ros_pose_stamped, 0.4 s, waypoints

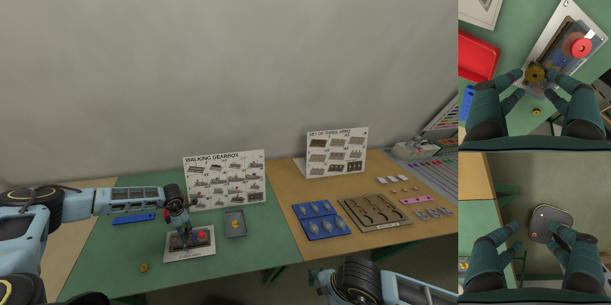R 261 -255 129, -1 0 -100, -95 -32 0, 41, tips 19 -29 131, 19 28 131, -19 28 131, -19 -29 131. L 383 278 95, -4 3 -100, -62 -78 0, 36, tips 18 26 131, 19 -26 131, -19 -25 131, -19 25 131. Base. Camera 136 16 780, 74 15 -66, 20 -98 0
right_pose: {position: {x: 0.2614, y: -0.2550, z: 0.1285}, orientation: {x: 0.812, y: -0.583, z: -0.003, w: 0.001}}
right_gripper: {position: 0.0412}
right_thumb: {thumb_x: 0.0188, thumb_y: -0.0290, thumb_z: 0.1313}
right_index: {index_x: 0.0186, index_y: 0.0284, index_z: 0.1308}
right_middle: {middle_x: -0.0186, middle_y: 0.0284, middle_z: 0.1312}
right_ring: {ring_x: -0.0186, ring_y: -0.0291, ring_z: 0.1306}
left_pose: {position: {x: 0.3831, y: 0.2779, z: 0.0952}, orientation: {x: -0.944, y: 0.329, z: 0.027, w: 0.009}}
left_gripper: {position: 0.0356}
left_thumb: {thumb_x: 0.0182, thumb_y: 0.0259, thumb_z: 0.1307}
left_index: {index_x: 0.0186, index_y: -0.0259, index_z: 0.1311}
left_middle: {middle_x: -0.0186, middle_y: -0.0248, middle_z: 0.1311}
left_ring: {ring_x: -0.0186, ring_y: 0.0248, ring_z: 0.1306}
base: {forward: 0.0000, left: 0.0000, turn_left: 0.000}

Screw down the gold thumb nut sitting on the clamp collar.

right_pose: {position: {x: 0.2615, y: -0.2549, z: 0.1285}, orientation: {x: 0.812, y: -0.583, z: -0.003, w: 0.001}}
right_gripper: {position: 0.0415}
right_index: {index_x: 0.0186, index_y: 0.0287, index_z: 0.1309}
right_middle: {middle_x: -0.0186, middle_y: 0.0288, middle_z: 0.1312}
right_ring: {ring_x: -0.0186, ring_y: -0.0295, ring_z: 0.1306}
left_pose: {position: {x: 0.3798, y: 0.2594, z: 0.0954}, orientation: {x: -0.981, y: -0.192, z: 0.027, w: -0.003}}
left_gripper: {position: 0.0351}
left_thumb: {thumb_x: 0.0182, thumb_y: 0.0257, thumb_z: 0.1306}
left_index: {index_x: 0.0186, index_y: -0.0255, index_z: 0.1311}
left_middle: {middle_x: -0.0186, middle_y: -0.0251, middle_z: 0.1313}
left_ring: {ring_x: -0.0186, ring_y: 0.0248, ring_z: 0.1304}
